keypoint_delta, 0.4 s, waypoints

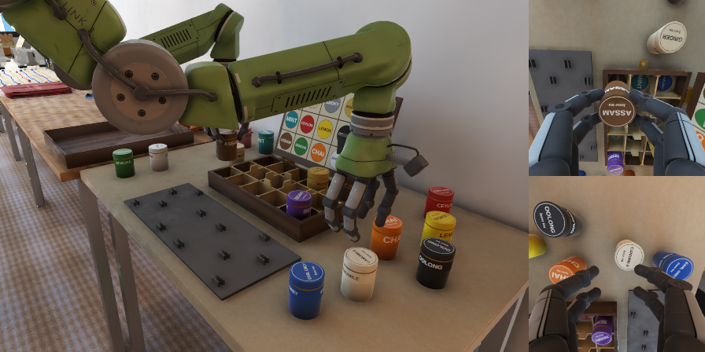R 156 297 515, 0 100 1, -77 1 -64, 49, tips 18 -32 147, 18 33 147, -18 33 147, -18 -33 146. L -91 265 879, -1 100 0, 77 0 63, 33, tips 18 25 146, 18 -25 146, -18 -25 146, -18 25 146. Base. Camera 1189, 0 39 92, 100 -1 0

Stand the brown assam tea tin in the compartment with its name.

R503509464502501500495500494t500500500i500500500m500501500r500500500 L500515501490501491513501509t500490497i500515496m500515496r500485496 B500500500
